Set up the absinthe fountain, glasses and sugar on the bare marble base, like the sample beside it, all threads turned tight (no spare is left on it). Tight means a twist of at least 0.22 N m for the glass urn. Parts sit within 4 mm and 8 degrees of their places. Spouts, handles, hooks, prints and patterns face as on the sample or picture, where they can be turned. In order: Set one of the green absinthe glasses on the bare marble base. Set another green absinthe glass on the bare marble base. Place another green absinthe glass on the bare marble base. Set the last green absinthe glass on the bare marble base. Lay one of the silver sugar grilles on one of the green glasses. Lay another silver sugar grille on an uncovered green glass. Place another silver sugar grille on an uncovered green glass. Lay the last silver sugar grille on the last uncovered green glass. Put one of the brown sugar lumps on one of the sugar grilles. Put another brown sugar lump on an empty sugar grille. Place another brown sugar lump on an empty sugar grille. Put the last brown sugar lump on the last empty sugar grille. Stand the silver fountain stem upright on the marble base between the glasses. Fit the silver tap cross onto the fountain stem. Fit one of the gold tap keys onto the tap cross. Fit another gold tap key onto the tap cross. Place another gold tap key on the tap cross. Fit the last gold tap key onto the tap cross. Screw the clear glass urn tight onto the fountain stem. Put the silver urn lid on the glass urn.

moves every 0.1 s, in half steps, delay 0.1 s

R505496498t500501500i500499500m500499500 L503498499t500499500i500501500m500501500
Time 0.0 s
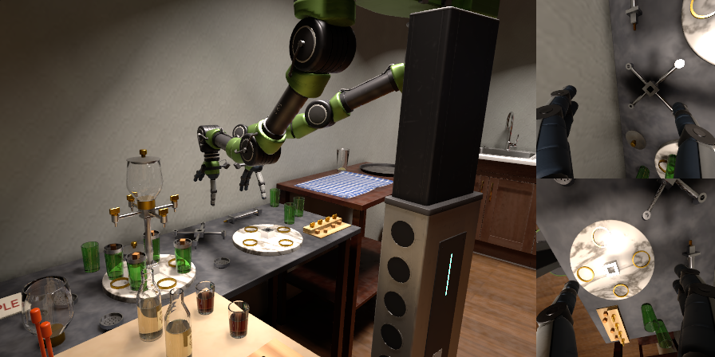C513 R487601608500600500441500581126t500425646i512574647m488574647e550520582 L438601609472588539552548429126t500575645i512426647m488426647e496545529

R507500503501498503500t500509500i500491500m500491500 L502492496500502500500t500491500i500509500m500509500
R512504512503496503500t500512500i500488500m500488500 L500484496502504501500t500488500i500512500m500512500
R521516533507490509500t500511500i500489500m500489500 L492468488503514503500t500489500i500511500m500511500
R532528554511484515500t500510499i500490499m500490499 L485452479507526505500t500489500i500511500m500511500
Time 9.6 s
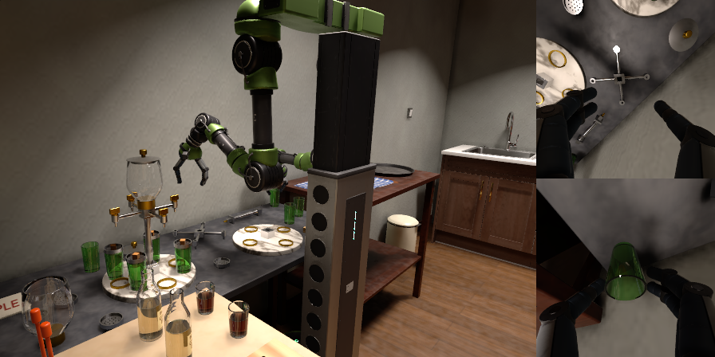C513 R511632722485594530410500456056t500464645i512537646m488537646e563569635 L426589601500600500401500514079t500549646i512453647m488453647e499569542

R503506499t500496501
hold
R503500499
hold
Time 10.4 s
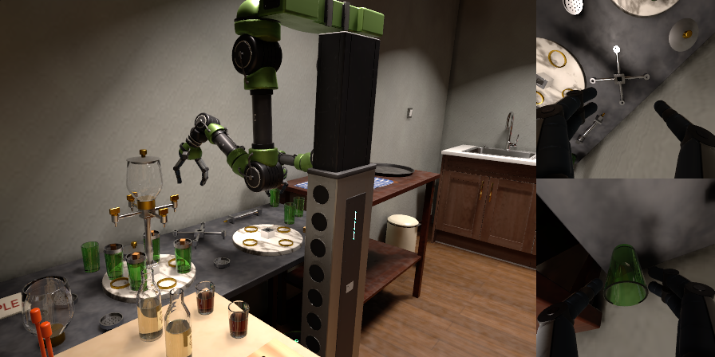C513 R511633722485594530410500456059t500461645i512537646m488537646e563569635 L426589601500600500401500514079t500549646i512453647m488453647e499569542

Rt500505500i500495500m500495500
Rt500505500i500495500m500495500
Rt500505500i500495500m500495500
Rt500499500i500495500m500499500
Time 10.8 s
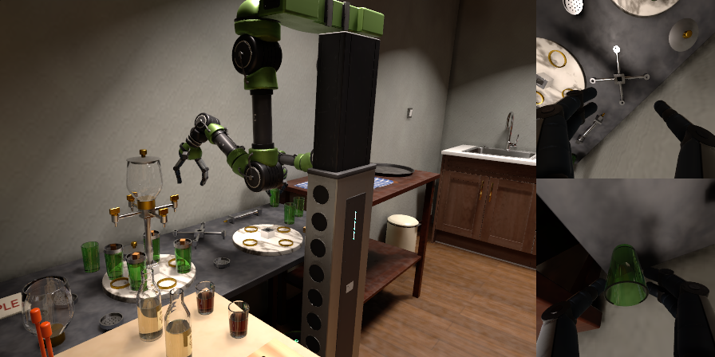C513 R511633722485594530410500456049t500466645i512532646m488532646e563569635 L426589601500600500401500514079t500549646i512453647m488453647e499569542

Rt500501500i500500501
Rt500506499i500497500m500496500
Rt500512498i500494499m500493499
Rt500515497i500490498m500490498
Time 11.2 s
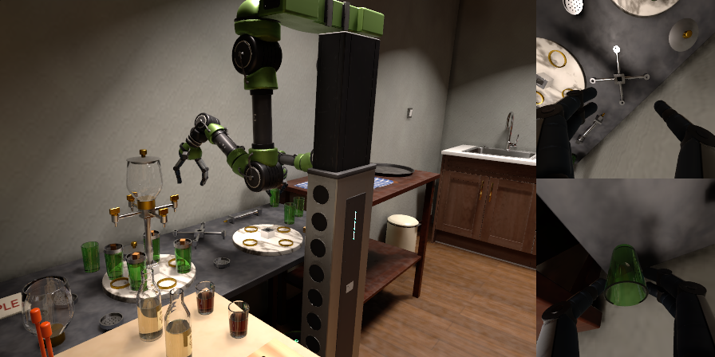C513 R511633722485594530410500456048t500467645i512531647m488532647e563569635 L426589601500600500401500514079t500549646i512453647m488453647e499569542

Rt500513497m500489498
R501496498t500513497i500489497m500488497
R499488497
R498476488500496500500
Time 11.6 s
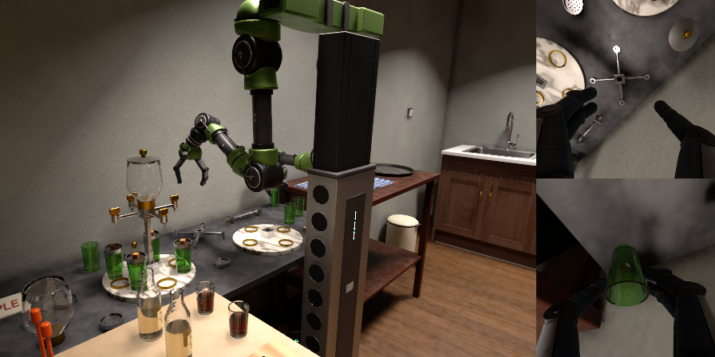C513 R511633722485594530410500456046t500468645i512530647m488532646e563569635 L426589601500600500401500514079t500549646i512453647m488453647e499569542

R495462474500492500500m500488498
R489452448500486500500
R483446421502480501500
R476448395502476501500
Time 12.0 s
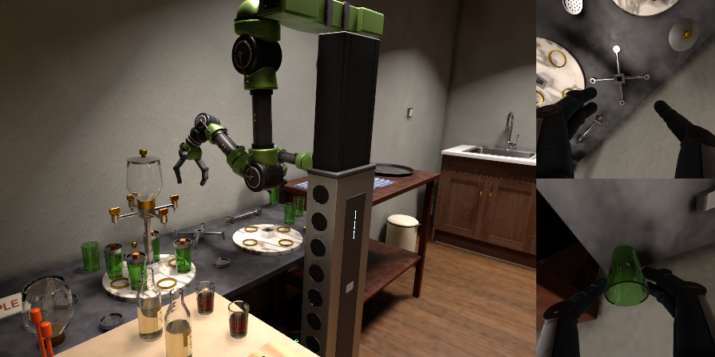C513 R510628717483594530413500451046t500468645i512530646m488531647e565569633 L426589601500600500401500514079t500549646i512453647m488453647e499569542

R473456378500470500500
R470468369500468500500
R468476363500466500500
R467482361500466500500
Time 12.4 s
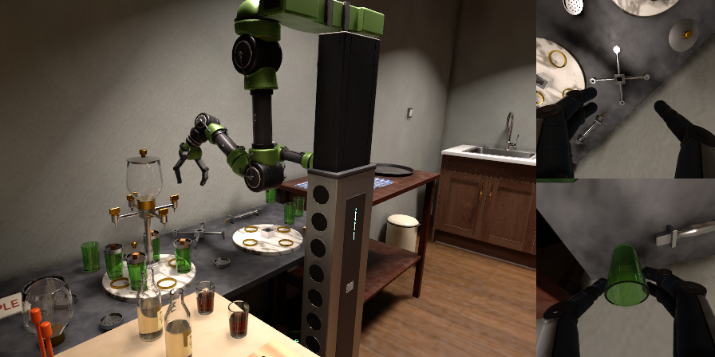C513 R505621698479594527421501438046t500468645i512530646m488531647e574569625 L426589601500600500401500514079t500549646i512453647m488453647e499569542

R467486361499464502500
R467490361497464501500
R468494359497464501500
R466496358498464499500
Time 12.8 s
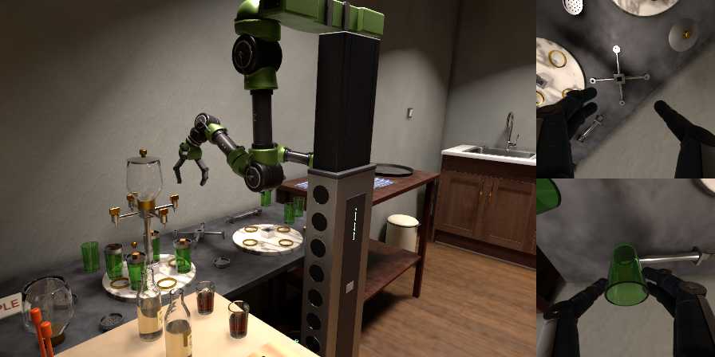C513 R500619679475594524433501426046t500468645i512530646m488531647e584568624 L426589601500600500401500514079t500549646i512453647m488453647e499569542

R466498358498464499500
R466500358497464501500
R468502359497464501500
R468506359497464501500
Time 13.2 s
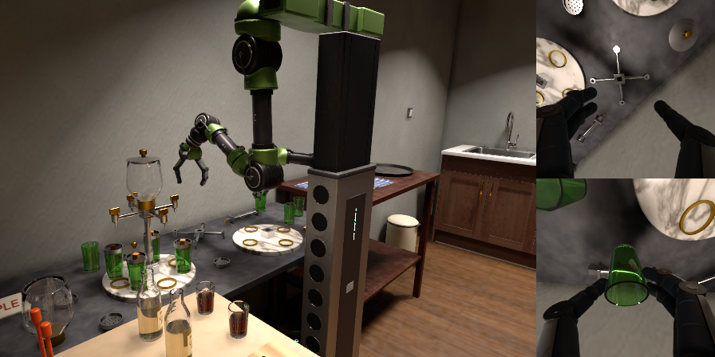C513 R494619654471594518450501413045t500468645i512530646m488531647e588567629 L426589601500600500401500514079t500549646i512453647m488453647e499569542

R468508359498464499500
R468514368498468499500
R472516380498470499500
R477518404497476501500
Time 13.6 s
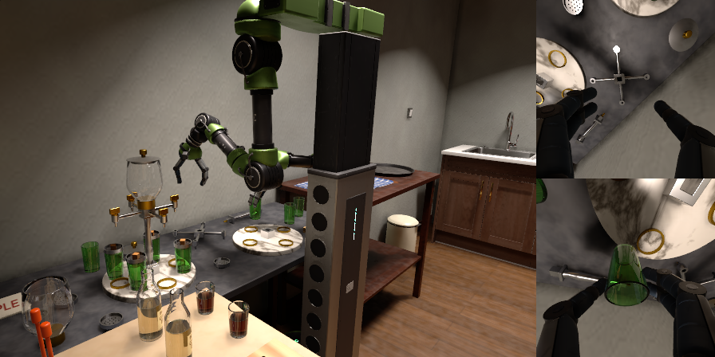C513 R488620632468594512467501405045t500468645i512530646m488531647e584568634 L426589601500600500401500514079t500549646i512453647m488453647e499569542

R483514432499482502500
R491510459
R498506480
R499502491
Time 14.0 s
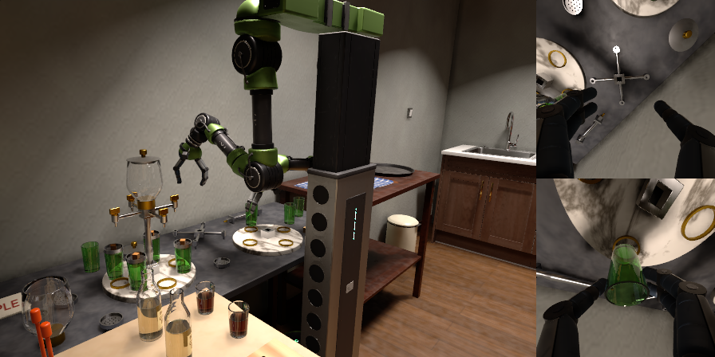C513 R486622622467594509476501403045t500468645i512530646m488531647e579568635 L426589601500600500401500514079t500549646i512453647m488453647e499569542

hold
hold
hold
R503498499498500499500
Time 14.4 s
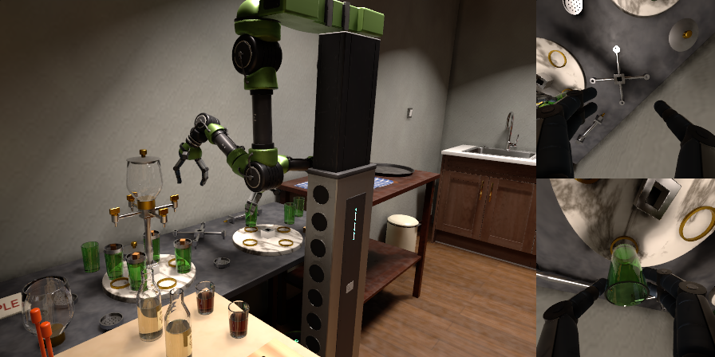C513 R485623621467594508477501403045t500468645i512530646m488531647e578568635 L426589601500600500401500514079t500549646i512453647m488453647e499569542

R502502501
R502508501496500500500
R502512501
R504512502
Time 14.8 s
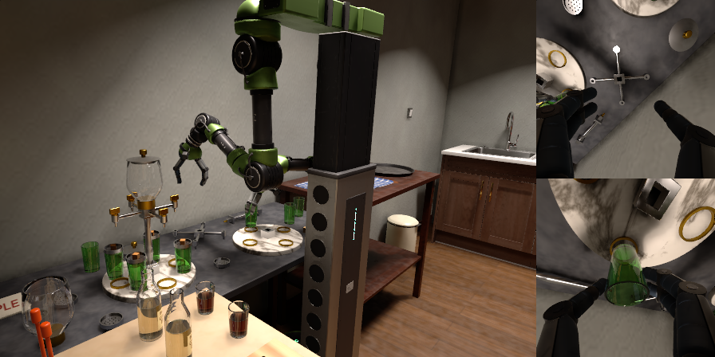C513 R485623621467594507477500403045t500468645i512530646m488531647e578568635 L426589601500600500401500514079t500549646i512453647m488453647e499569542

R502512501
R502512501
R503512499
R503512499
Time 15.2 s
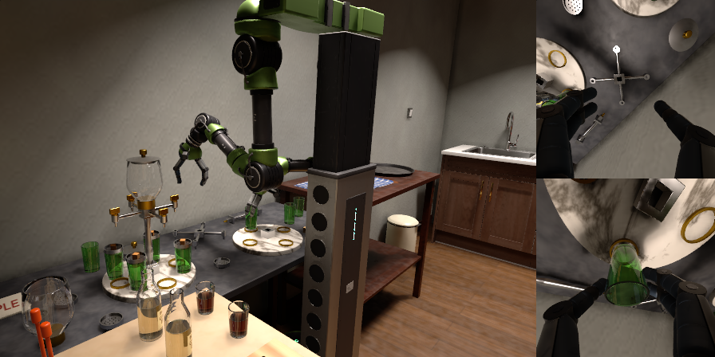C513 R485626621467594506477498403045t500468645i512530646m488531647e579568635 L426589601500600500401500514079t500549646i512453647m488453647e499569542

R503512499
R503510499
R501508498
hold
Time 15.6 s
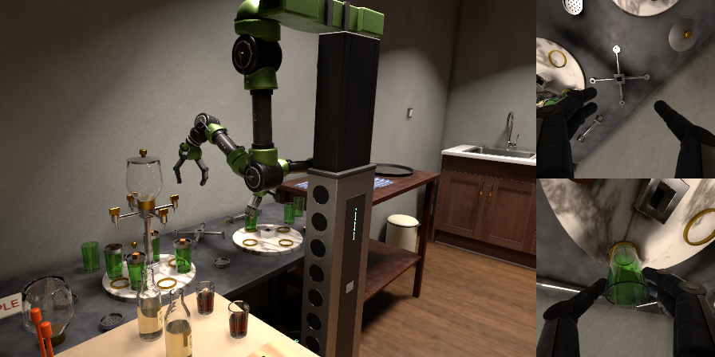C513 R486628621467594506477498403045t500468645i512530646m488531647e579568635 L426589601500600500401500514079t500549646i512453647m488453647e499569542

hold
hold
R502498501t500510498i500492498m500491498
R502496501t500503500i500497500m500497500
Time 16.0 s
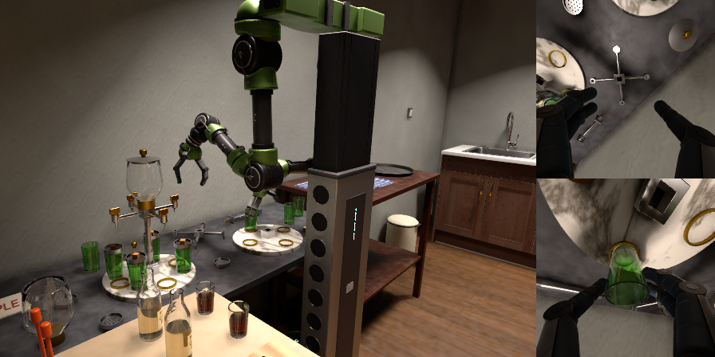C513 R485628621467594506477498403045t500468645i512530646m488531647e579568635 L426589601500600500401500514079t500549646i512453647m488453647e499569542

R502492501t500499500i500501500m500501500
R502484501t500498500i500502500m500502500
R502472501t500497500i500503500m500503500
R500460504499504502500t500496500i500504500m500504500
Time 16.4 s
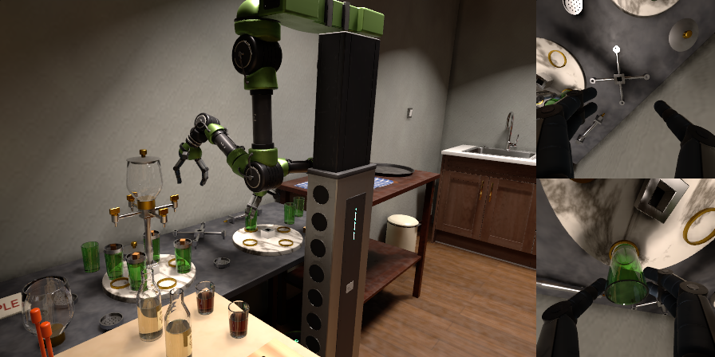C513 R485627621467594506477498403050t500466645i512532647m488534647e579568635 L426589601500600500401500514079t500549646i512453647m488453647e499569542

R497456512495516507500t500489500i500512500m500511500
R492460525489528511500t500487500i500514500m500513500
R486472540483544515500m500510500
R481484555479558519500
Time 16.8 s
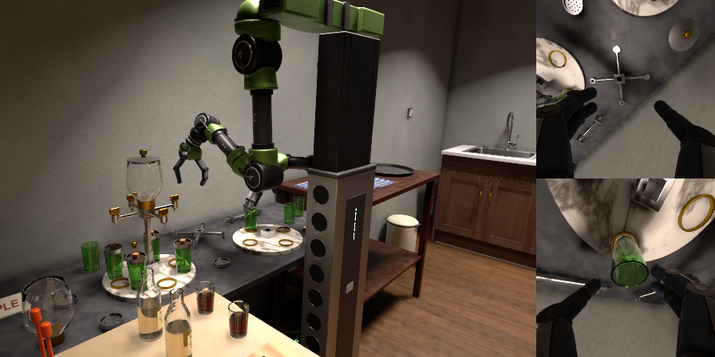C513 R485621623465593506471496404069t500457646i512542647m488543647e579568635 L426589601500600500401500514079t500549646i512453647m488453647e499569542

R481492566476570522500i500502500
R485496574475576524500
R489496578476578527500
R494496582477578525500
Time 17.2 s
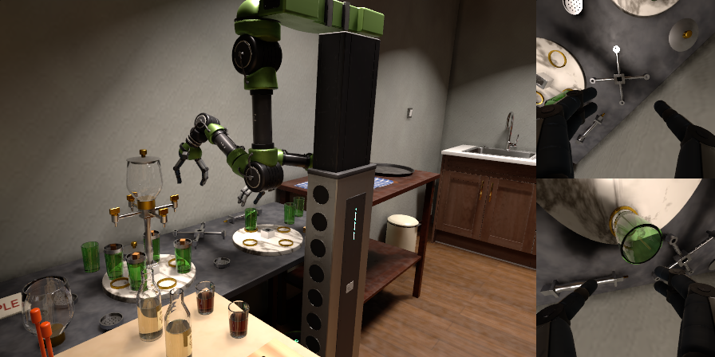C513 R481619633457590508442479422079t500452645i512547647m488547647e579568632 L426589601500600500401500514079t500549646i512453647m488453647e499569542

R500496582479580524500
R506498585480580522500
R510498584482580523500
R517498585483580521500
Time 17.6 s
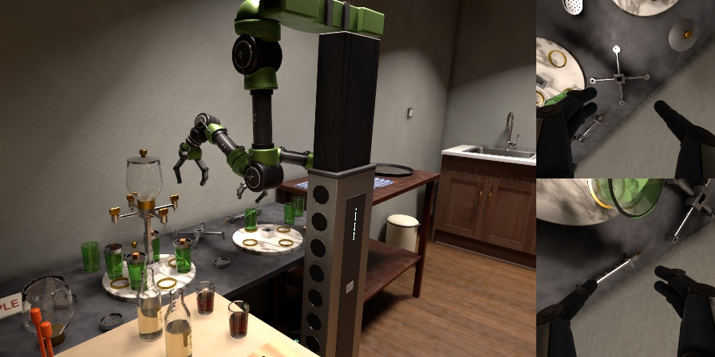C513 R481619648450585519417460462079t500452645i512548647m488547647e580568630 L426589601500600500401500514079t500549646i512453647m488453647e499569542

R524498583483582519500
R528498583482582518500
R535500582482584516500
R541500580484584517500
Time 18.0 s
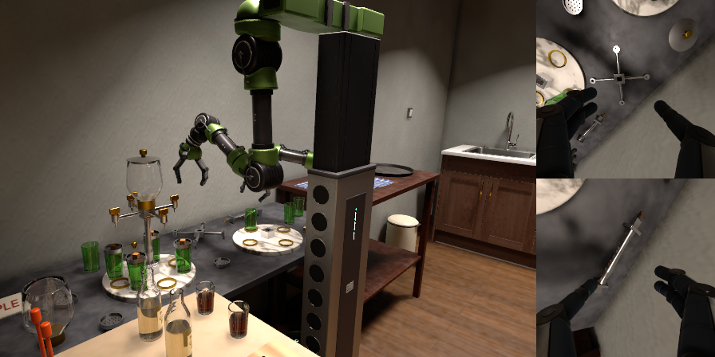C513 R484619662453582533414449506079t500452645i512548647m488547647e580568628 L426589601500600500401500514079t500549646i512453647m488453647e499569542

R547500576485584515500
R550500573486582514500
R554502568484582513500
R558502563485582511500
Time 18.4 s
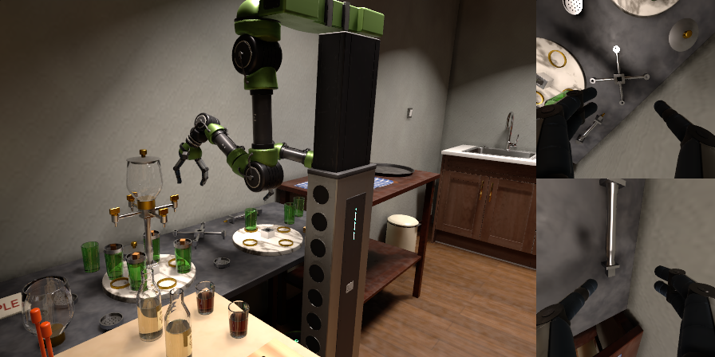C513 R491619674465582545431444547079t500452645i512548647m488547647e579568625 L426589601500600500401500514079t500549646i512453647m488453647e499569542

R562504558483584510500
R565504553483584510500
R567504547483584510500
R569504542482584508500
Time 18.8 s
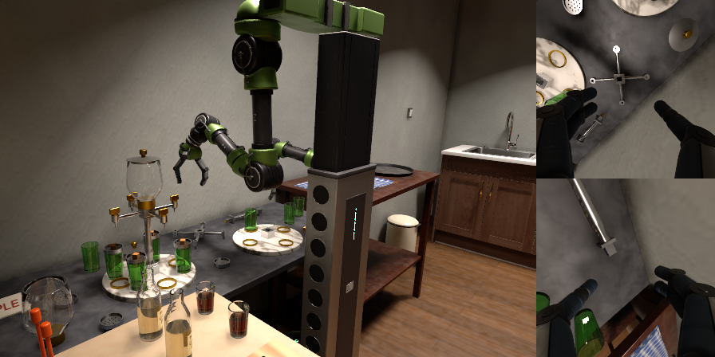C513 R500620683480584549459447574079t500452645i512548647m488547647e578568623 L426589601500600500401500514079t500549646i512453647m488453647e499569542

R571504534482584508500
R570504529480582507500
R571504523480582507500
R570504518478582506500
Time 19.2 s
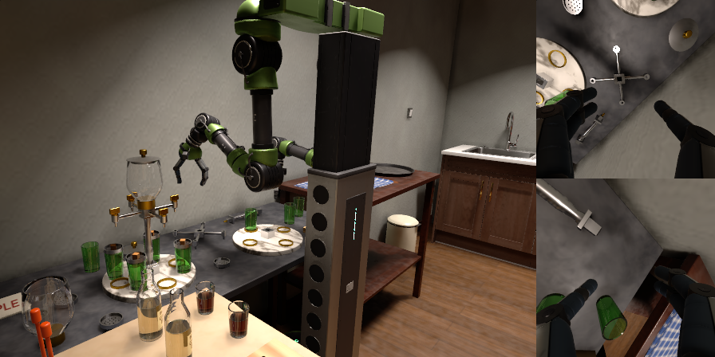C513 R513621690500590544505456590079t500452645i512548647m488547647e576568622 L426589601500600500401500514079t500549646i512453647m488453647e499569542

R568504513476582505500
R566502508476582505500
R562502502474582506500
R560500497474580506500
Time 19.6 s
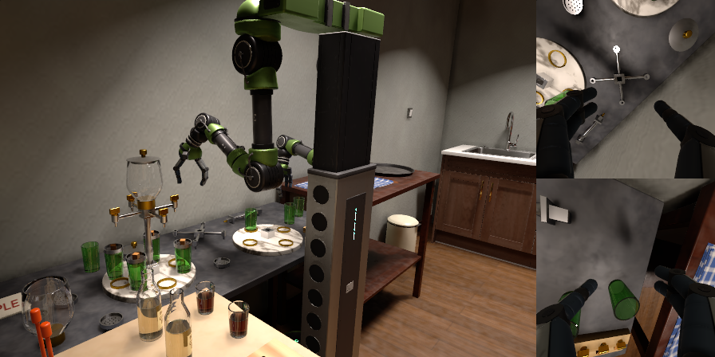C513 R522621692513594531542467585079t500452645i512548647m488547647e574569620 L426589601500600500401500514079t500549646i512453647m488453647e499569542

R555500493471580507500
R551498491471580507500
R548498489469580507500
R544496488468578509500
